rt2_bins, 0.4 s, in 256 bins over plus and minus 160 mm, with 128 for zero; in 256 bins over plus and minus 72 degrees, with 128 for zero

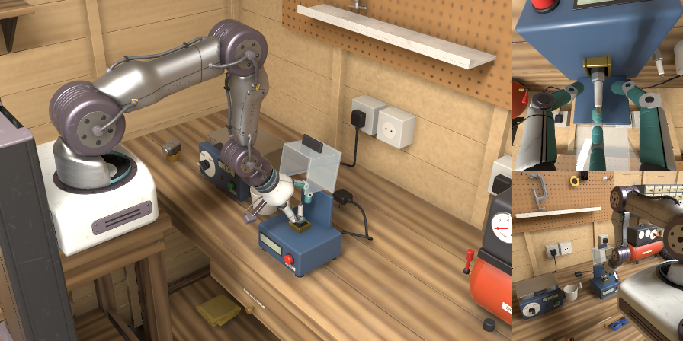R 494 -50 130, 63 -8 -77, 48 82 31, 41, tips 0 -27 123, 24 14 123, -24 14 123. Camera -270 -896 899, 52 69 -51, 79 -61 -1

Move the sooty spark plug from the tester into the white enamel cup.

0 128 128 128 128 128 128 198 128 131 128 125 127 128 131 127 128
